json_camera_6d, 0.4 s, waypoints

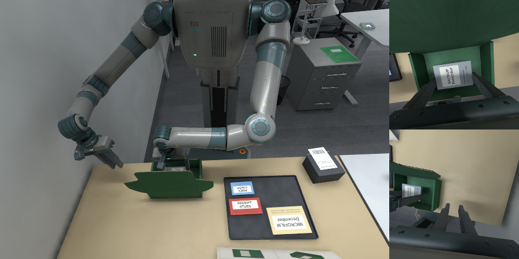R -341 155 852, 29 64 71, -96 17 24, 28. L -90 197 909, 10 65 75, -100 5 8, 109. Base. Camera 883, -9 -66 -74
{"right": {"position": [-0.341, 0.155, 0.852], "rotation": [-0.033, 0.746, -0.665, -0.955, 0.172, 0.240], "gripper": 0.028}, "left": {"position": [-0.090, 0.197, 0.909], "rotation": [-0.017, 0.754, -0.657, -0.995, 0.051, 0.084], "gripper": 0.109}, "base": [0.000, 0.000, 0.000]}

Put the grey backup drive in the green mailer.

{"right": {"position": [-0.341, 0.155, 0.852], "rotation": [-0.033, 0.746, -0.665, -0.958, 0.166, 0.234], "gripper": 0.028}, "left": {"position": [-0.084, 0.242, 0.956], "rotation": [-0.018, 0.749, -0.662, -0.996, 0.045, 0.079], "gripper": 0.099}, "base": [0.000, 0.000, 0.000]}
